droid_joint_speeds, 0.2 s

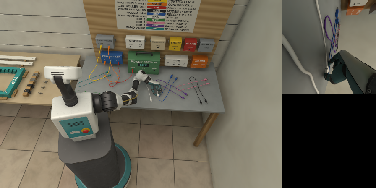R joints 31 26 41 -34 -98 50, 326 -598 831, -77 -10 -63, 11 -99 3, 15, tips 13 27 124, 15 69 125, 6 43 74, -10 40 66, -21 39 60. Torso joints 373. Base. Camera -631 -230 2168, 59 -13 -80, -20 -98 1

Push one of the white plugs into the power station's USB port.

[0.00, 0.00, 0.00, 0.00, 0.00, 0.00, 0.84, 0.003, 0.016, -0.004, 0.000, -0.012, 0.000, 0.000, 0.000, 0.000, 0.000, 0.000, 0.000, 0.000, 0.000, 0.000, 0.000, 0.000, 0.000, 0.00]
